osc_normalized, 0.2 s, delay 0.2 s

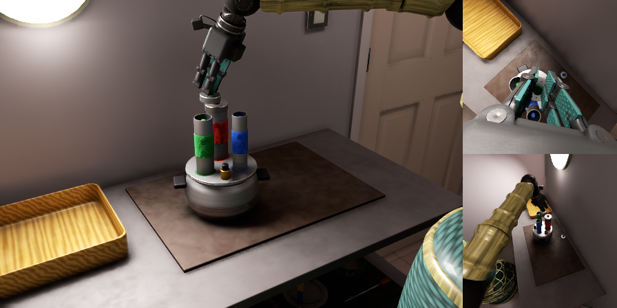R 779 -12 355, 42 13 -90, 29 -96 0, 17. Base. Camera -68 653 702, 67 -59 -45, -66 -75 -2

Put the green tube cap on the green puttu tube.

[-0.077, 0.120, -0.065, 0.000, 0.000, 0.000, 1.00, 0.000, 0.000, 0.000]
